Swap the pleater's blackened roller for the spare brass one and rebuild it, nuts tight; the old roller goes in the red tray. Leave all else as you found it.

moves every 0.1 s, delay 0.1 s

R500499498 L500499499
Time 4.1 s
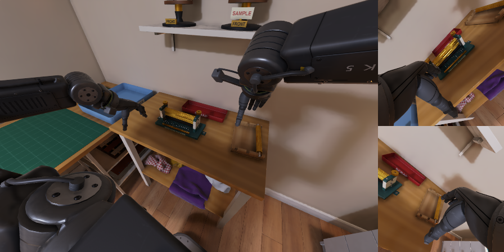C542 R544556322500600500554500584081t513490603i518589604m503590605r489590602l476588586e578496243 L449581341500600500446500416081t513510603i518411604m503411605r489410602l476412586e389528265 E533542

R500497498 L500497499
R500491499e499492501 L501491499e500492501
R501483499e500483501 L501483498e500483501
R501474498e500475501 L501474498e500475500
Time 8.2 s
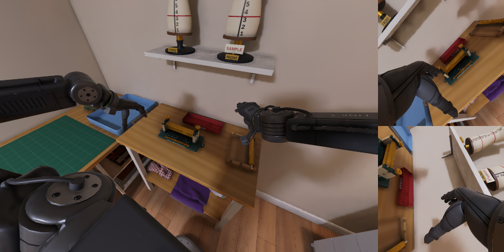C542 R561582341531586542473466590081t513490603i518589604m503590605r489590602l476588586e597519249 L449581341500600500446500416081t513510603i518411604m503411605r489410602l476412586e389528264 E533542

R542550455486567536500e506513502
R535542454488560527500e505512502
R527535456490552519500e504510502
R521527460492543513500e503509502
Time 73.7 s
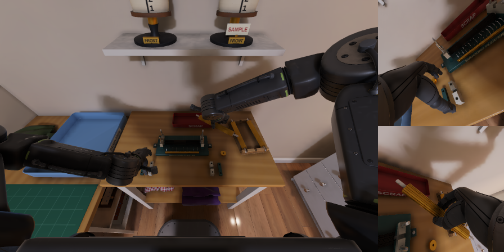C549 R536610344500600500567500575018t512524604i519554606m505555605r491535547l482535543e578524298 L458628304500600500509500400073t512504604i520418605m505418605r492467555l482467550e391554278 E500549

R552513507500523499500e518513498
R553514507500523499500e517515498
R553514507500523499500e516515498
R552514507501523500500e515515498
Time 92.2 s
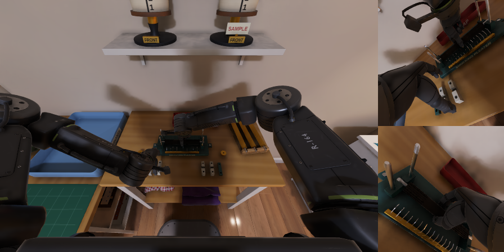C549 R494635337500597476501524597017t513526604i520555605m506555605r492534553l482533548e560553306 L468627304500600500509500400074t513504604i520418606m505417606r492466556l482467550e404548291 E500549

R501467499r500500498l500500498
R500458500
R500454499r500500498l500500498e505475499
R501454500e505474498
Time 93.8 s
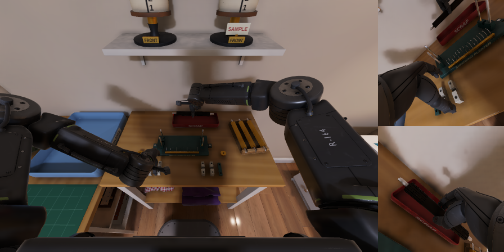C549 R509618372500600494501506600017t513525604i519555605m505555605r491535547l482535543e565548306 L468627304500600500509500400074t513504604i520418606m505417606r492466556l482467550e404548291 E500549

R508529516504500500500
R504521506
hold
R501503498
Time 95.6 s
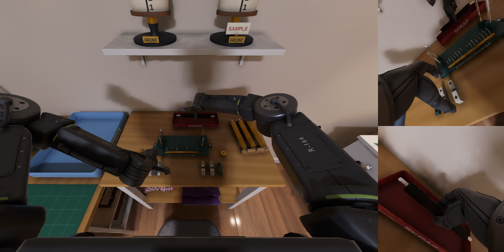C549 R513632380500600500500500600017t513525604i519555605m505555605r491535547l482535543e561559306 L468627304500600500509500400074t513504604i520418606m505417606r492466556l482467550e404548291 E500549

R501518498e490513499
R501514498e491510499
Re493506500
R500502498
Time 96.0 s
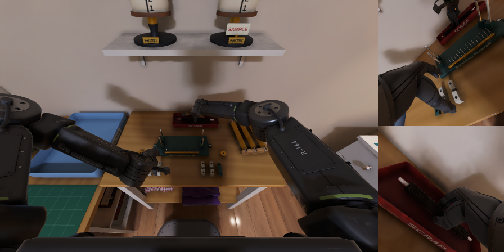C549 R513640380500600500500500600017t513525604i519555605m505555605r491535547l482535543e559564305 L468628304500600500510500400074t513504604i520418606m505417606r492466556l482467550e405548291 E500549

hold
hold
hold
Rt500514496i500492498m500492497r500501499
R501496499t500505499i500497499m500497499r500501500
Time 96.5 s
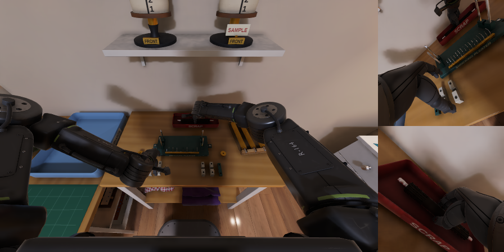C549 R513641380500600500500500600017t513525604i519555605m505555605r491535547l482535543e558565305 L468628304500600500509500400074t513504604i520418606m505417606r492466556l482467550e405548291 E500549

R501494499t500499500i500501500m500501500r500499500
R501491498i499502500m500502500r500499500
R501484498t500499500i499502500m500502500
R502478498500501500500t500499500i500502500m500502500
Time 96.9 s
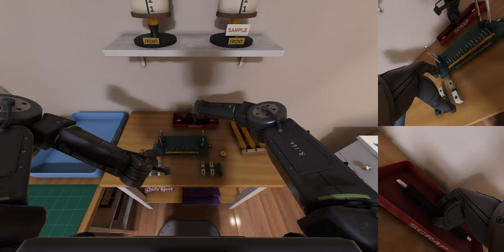C549 R513640381500600500500500600022t513522605i519557605m505557605r491535547l482535543e559564305 L468628304500600500509500400074t513504604i520418606m505417606r492466556l482467550e405548291 E500549

R507468497500503500500t500495500i500505500m500505500r500500501l500500501
R514461494500507500500i501504500m500504500r500498502e518472502
R525465490500512500500t500496500r500499505l501498504e524473500
R536475487500517500500l501498505e527478498
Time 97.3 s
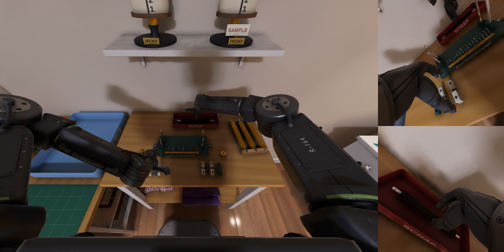C549 R515630380500600501503499600030t512519605i519561605m505561605r492534548l481535543e563557306 L468628304500600500510500400074t513504604i520418606m505417606r492466556l482467550e405548291 E500549

R543487485499521500500r500500503e527485496
R545496485499522500500r500500502
R545501484499523500500r500500502l500500501
R545502484500523500500l500500501
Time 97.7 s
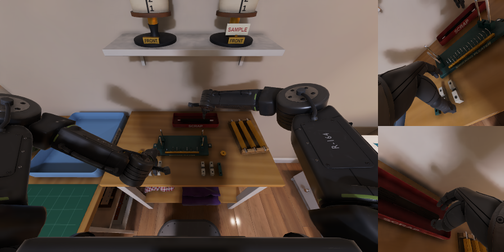C549 R527624376500600501525499597032t512517605i520562605m505562605r492533553l482533548e573550304 L468628304500600500510500400074t513504604i520418606m505417606r492466556l482467550e404548291 E500549

R546502484500523500500r500500502l500500501
R546502485500522499500l500500501e520498493
R545502485499522499500e518496493
R545501485499522500500
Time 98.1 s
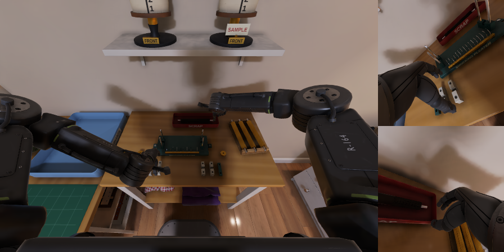C549 R543624371500600501550499586032t512517605i520562605m505562605r492533555l482533549e582550302 L468628304500600500509500400074t513504604i520418606m505417606r492466556l482467550e404548291 E500549

R544501484499523500500
R544502484500523500500
R544502484500522500500
R544502485500522500500e515496492 L500499499e500499500
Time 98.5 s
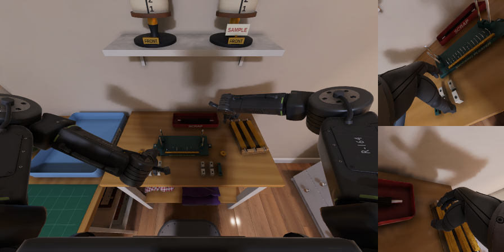C549 R558625366500600501572500570032t512517605i520562605m505562605r492533555l482533550e589549299 L468628304500600500509500400074t513504604i520418606m505417606r492466556l482467550e404548291 E500549

R544501485499522499500e511491494 Le501498500
R544501485500522499500e510492494
R544501485500522499500
R544501485500522500500e513496491
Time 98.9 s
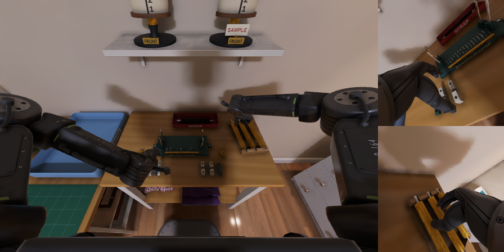C549 R574626361500600500588500548032t512517605i520562605m505562605r492533555l482533550e595547296 L468628304500600500509500400074t513504604i520418606m505417606r492466556l482467550e404548291 E500549

R544501485500522500500e510494493
R542501485500522500500
R536500488500518500500
R527500490499514500500
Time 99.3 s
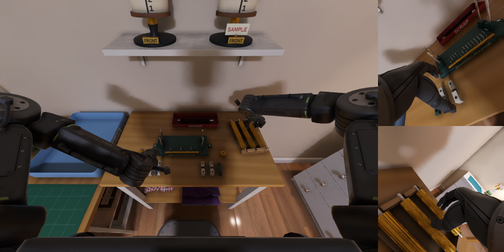C549 R589627356500600501597500524032t512517605i520562605m505562605r492533555l482533550e599545293 L468628304500600500509500400074t513504604i520418606m505417606r492466556l482467550e404548291 E500549

R516500494
R507499496500504499500
hold
hold
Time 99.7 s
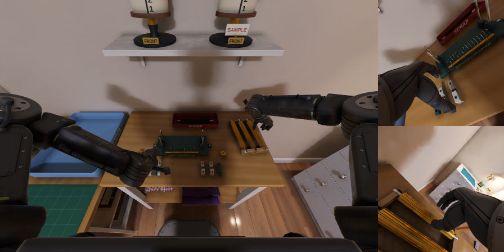C549 R596627354500600500599500511032t512517605i520562605m505562605r492533555l482533550e602546291 L468628304500600500509500400074t513504604i520418606m505417606r492466556l482467550e404548291 E500549

R499499499500500500500
hold
R500503500t500498500i500502500m500502500
R499511501
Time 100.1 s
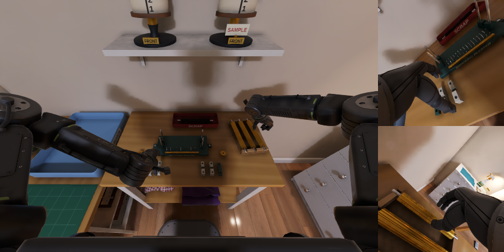C549 R596627354500600500599500511032t512517605i520562605m505562605r492533555l482533550e602546291 L468628304500600500509500400074t513504604i520418606m505417606r492466556l482467550e404548291 E500549

R499518501
R499523500499500500500
R500522499
R500520499
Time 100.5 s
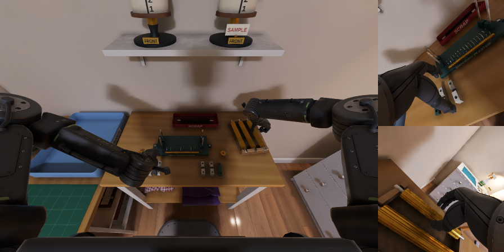C549 R596634354500600500599500511036t512515605i520564605m505563605r492533555l482533550e600549292 L468628304500600500510500400074t513504604i520418606m505417606r492466556l482467550e404548291 E500549

R499515499e493507504
R500508499
hold
hold
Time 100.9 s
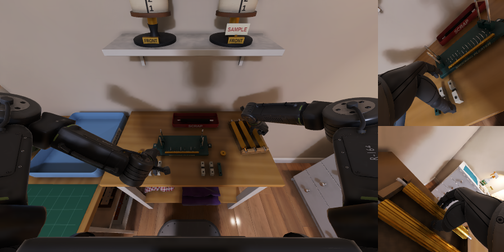C549 R596638354500600499599500511036t512515605i520564605m505563605r492533555l482533550e598552294 L468628304500600500509500400074t513504604i520418606m505417606r492466556l482467550e404548291 E500549

hold
hold
R499499499
hold
R499499500
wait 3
Rt500504500i500497500m500497500
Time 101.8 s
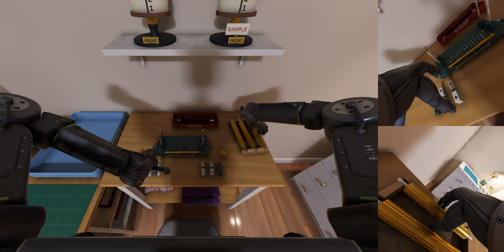C549 R596638354500600499599500511036t512515605i520564605m505563605r492533555l482533550e598552294 L468627304500600500510500400074t513504604i520418606m505417606r492466556l482467550e404548291 E500549

Rt500506500i500495500m500495500
Rt500506500i500495500m500495500
Rt500505500i500495500m500495500
Rt500505500i500495500m500495500
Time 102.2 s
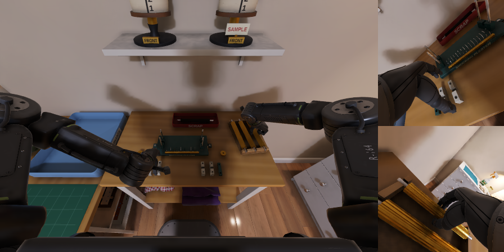C549 R596638354500600499599500511025t512521605i520559605m505559605r492533555l482533550e598552294 L468627304500600500509500400074t513504604i520418606m505417606r492466556l482467550e404548291 E500549

Rt500505500i500495500m500495500
Rt500505500m500499500
Rt501508498i499497499m500497498
Rt502515495i499493498m500493497r500500498l501500498
Rt502521492i499490497m500489496
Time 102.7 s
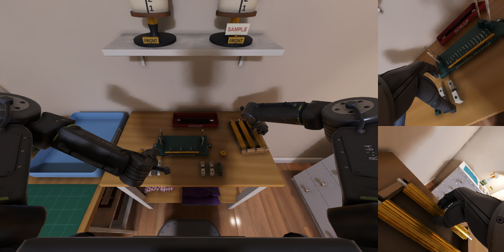C549 R596638354500600499599500511019t513524605i520555606m505556605r492533555l482533550e598552294 L468627304500600500509500400074t513504604i520418606m505417606r492466556l482467550e404548291 E500549

R500498499i499490497r500500497
R500490499t502521492i498489496m499489495l500500498
R499480499r500500498
R495467498500498500500r500500498l500500498
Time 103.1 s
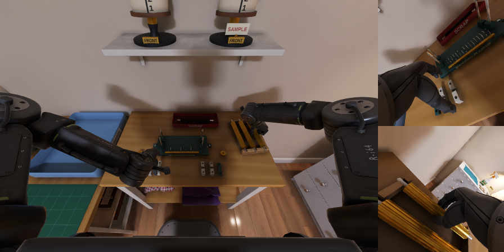C549 R596638354500600499599500511017t513526604i520555605m506555605r492533552l482533547e598552293 L468627304500600500509500400074t513504604i520418606m505417606r492466556l482467550e404547291 E500549

R488460497500496501500
R473459494499490501500i499489497m499489496r500500498l500501498e501473498
R459466492498485502500e493470502
R449473491497481502500e488473505
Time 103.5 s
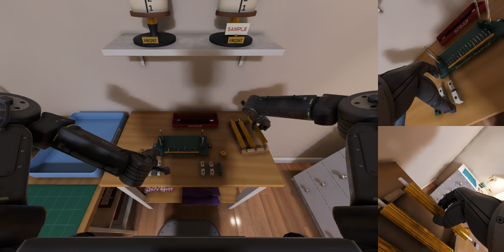C549 R592627354499600499599501516017t513526604i519555605m505555605r492533550l482534545e600545291 L468627304500600500509500400074t513504604i520418606m505417606r492466556l482467550e404548291 E500549

R444478490497479503500r500501498l500501498e487481506
R443479489497478503500e486483506
R443480489497478503500e479478508
R443480489497478503500e477477508
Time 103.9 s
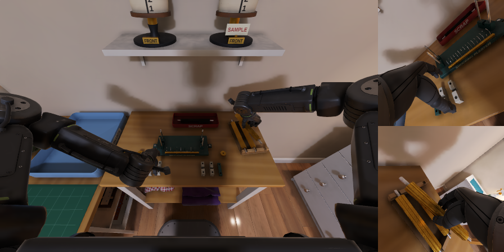C549 R574619351497600495592504539017t513526604i519555606m504555606r492534548l482535543e597537293 L468628304500600500510500400074t513504604i520418606m505417606r492466556l482467550e404548291 E500549

R443480490497478503500t501520492i499488496r500501499e477481508
R443480490497478503500e479486507
R443481490497478503500e478490508
R444483490497478503500e478492508
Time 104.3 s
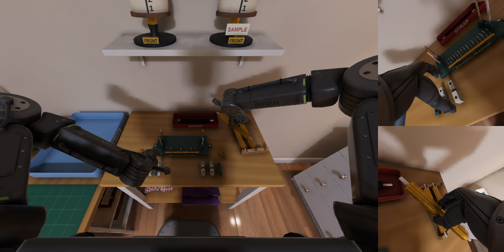C549 R554613347496600491579509561017t513526604i520555605m504555606r492535547l482535543e590530295 L468628304500600500510500400074t513504604i520418606m505417606r492466556l482467550e404548291 E500549

R446486490497478503500r499501500e478494508
R447488490497478503500e477496508
R448490490497478504500e477499508
R449492490497479504500e477501508
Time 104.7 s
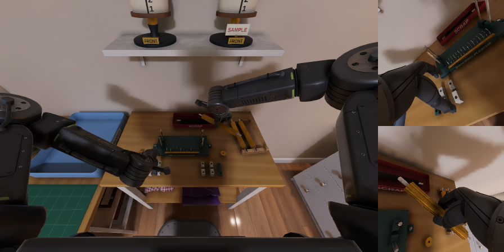C549 R535609344496599486559514579017t512526604i520555605m504555606r491536547l482535543e582527298 L468628304500600500510500400074t513504604i520418606m505417606r492466556l482467550e405548291 E500549

R451494491497479503500e477503508
R452496491497478503500e476504508
R452497491497478503500e476504507
R452498491497478504500e475505507
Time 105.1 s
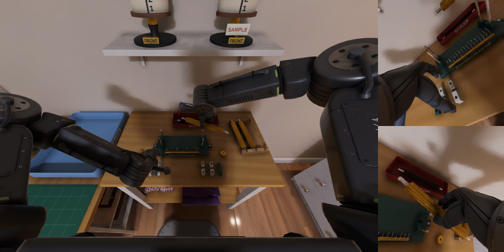C549 R518607341497598481537519591017t512526604i520555605m504555606r491536547l482535543e574528300 L468628304500600500510500400074t513504604i520418606m505417606r492466556l482467550e405548291 E500549

R453499491497479503500e476512508
R455502492497480503500e478516508
R460507492498482503500e479517507
R473512495499487503500e485514505
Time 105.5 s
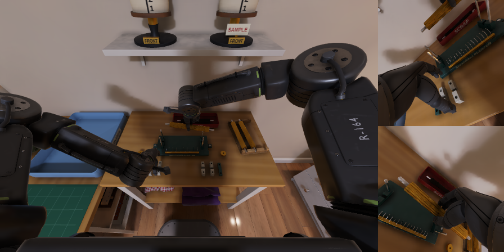C549 R501608338499597477511523597017t512526604i520555605m504555606r491536547l482535543e566531303 L468628304500600500510500400074t513504604i520418606m505417606r492466556l482467550e405548291 E500549

R487514496
R497510498500498501500
hold
hold
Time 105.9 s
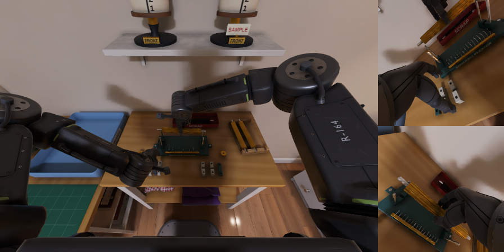C549 R494613337500597475500525597017t512526604i520555605m504555606r491536547l482535543e562535304 L468628304500600500509500400074t513504604i520418606m505417606r492466556l482467550e405548291 E500549

R501498499
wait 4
R502497499t502519493m500488494
hold
hold
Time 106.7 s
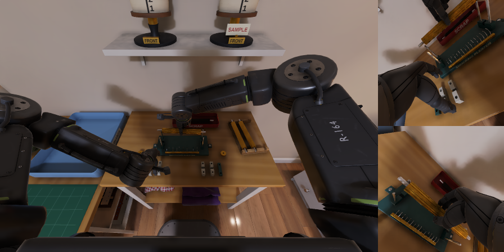C549 R494613337500597475500525597017t512526604i520555605m505555606r491536547l482535543e562535305 L468628304500600500510500400074t513504604i520418606m505417606r492466556l482467550e405548291 E500549

hold
R501506498
R501516498500500499500
R500527498e497525504
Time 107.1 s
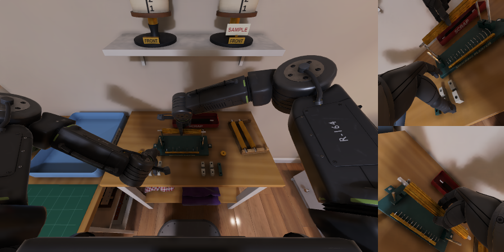C549 R494615337500597475500525597017t512526604i520555605m505555605r491536547l482535543e562536305 L468628304500600500510500400074t513504604i520418606m505417606r492466556l482467550e405548291 E500549

R500532498501500498500e496530504
R500534497501499498500e495529503
R501533497501499498500e491526503
R501528497e495523501
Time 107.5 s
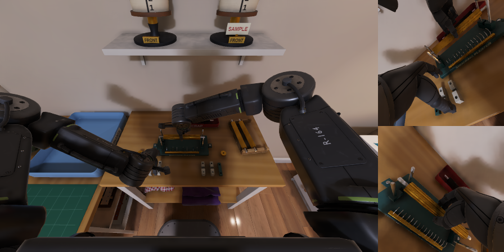C549 R494626337502597476500524597017t512526604i520555605m505555605r491536547l482535543e560544306 L468627304500600500509500400074t513504604i520418606m505417606r492466556l482467550e405547291 E500549

R501521498e496519501
R501516498e499519500
R500510499e499516500
R500506499
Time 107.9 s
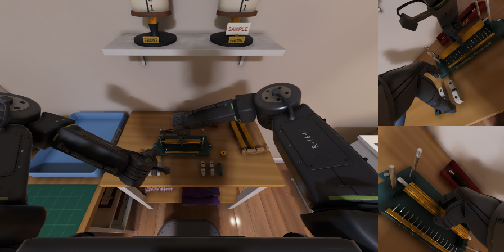C549 R494634336503597476500524597017t512526604i520555605m505555605r491536547l482535543e559551306 L468627304500600500509500400074t513504604i520418606m505417606r492466556l482467550e405547291 E500549

R501502499
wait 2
Rt500510497i499494498m500494498 L501500499
R501497499t499500500i500499500m500499500
R501495499t500499500i500501500m500501500 L501501499
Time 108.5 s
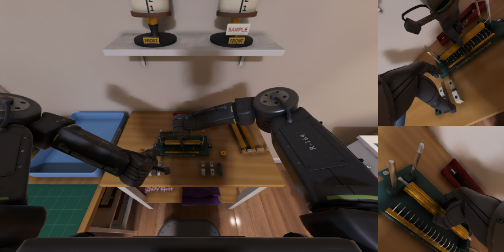C549 R494636336503597476500524597017t512525604i520555605m505555605r491536547l482535543e559554306 L468628304500600500510500400074t513504604i520418606m505417606r492466556l482467550e405548291 E500549

R501492499t500499500i500502500m500501500
R501485498t500499500i500502500m500502500 L500501500
R501477498t500498499i500502499m500502499 L500501500
R501464498t500493500i500506500m500506499r500500502l500499503 L500502500
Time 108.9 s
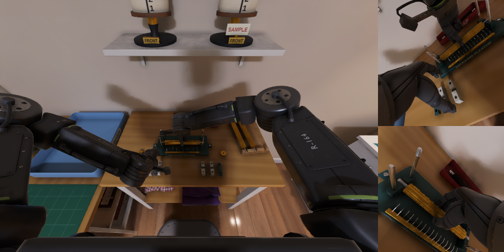C549 R494633337503597476500524597023t512523604i520559606m505559606r491536547l482535543e560552306 L468628304500600500509500400074t513504604i520418606m505417606r492466556l482467550e405548291 E500549

R501454499i500505500r500499503 L501502499
R502447497i500503500m500503500r500499506l501498505e508470498 L501502500
R506448492501501500500e510466496 L500502500
R518462478504502500500i500499500m500499500l500500502e519459492 L500503500
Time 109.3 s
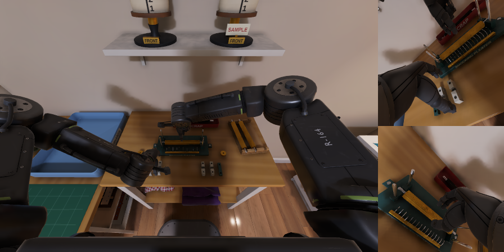C549 R494620336503597476500524597034t512517604i520563605m505564605r491535551l482534546e563545306 L468629305500600500509500400074t513504604i520418606m505417606r492466556l482467550e405549292 E500549

R530480462506503500500r500500502l500500501e525464490 L500503499
R539497452508503500500l500500501e526467488 L501502499
R542509448508504500500e524479490 L501501499
R539523451509504500500r500500501l501500501e517495495 L501501500
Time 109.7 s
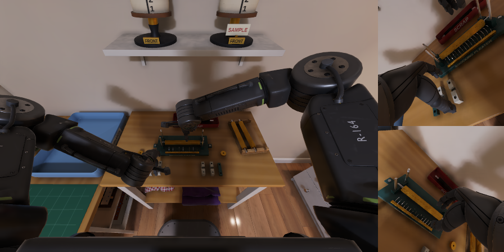C549 R502610326502599483503517599034t512516604i520562605m505563605r491534554l482533549e570532303 L468630305500600500509500400074t513504604i520418606m505417606r492466556l482467550e405549292 E500549

R535534455509504501500e504504500 L500501500
R530542461508504501500r500499501e497516505 L500501500
R526542466507503501500l500500501e495525507 L500501500
R520536473505503500500
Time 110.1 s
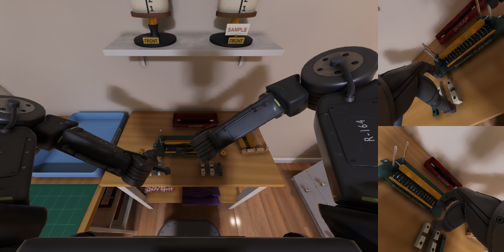C549 R515620312500600494507506600034t512516604i520562605m505563605r491534555l482533549e574532302 L468631305500600500509500400074t513504604i520418606m505417606r492466556l482467550e405550292 E500549

R515526480504502500500 L500501499
R508515488
L500500499
R501501497
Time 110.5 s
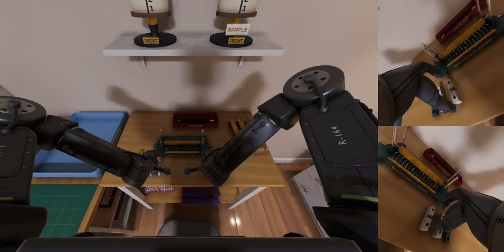C549 R520631304500600500510500600034t512516604i520562605m505563605r491534556l482533550e573541304 L467631305500600500509500400074t513504604i520418606m505417606r492466556l482467550e405550292 E500549

hold
hold
hold
R501505499t501494500i500506500m500505500 L500504499
R500511499501499500500t501489500i500511500m500511500 L500508499500501500500
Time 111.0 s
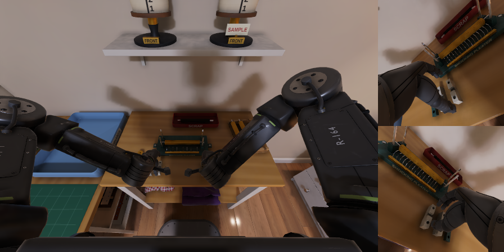C549 R521631304500600500510500600034t512516604i520562605m505563605r491534556l482533550e573541304 L467631305500600500509500400074t513504604i520418606m505417606r492466556l482467550e405550292 E500549

R500516499t500484500i500516500m500516500 L500514499
R500518500t500485500i500515500m500515500e494514502 L500518499
R501518499e495513502 L500518499
R501515499 L500515498
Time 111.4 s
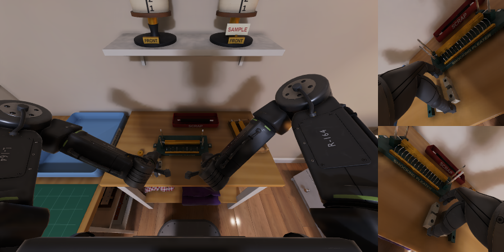C549 R520636304500600501509499600069t513499605i520581606m505580605r491534556l482533550e571545305 L467636305500600500509500400074t513504604i520418606m505417606r492466556l482467550e405553292 E500549

R500509499 L501509498
R500504499
hold
hold
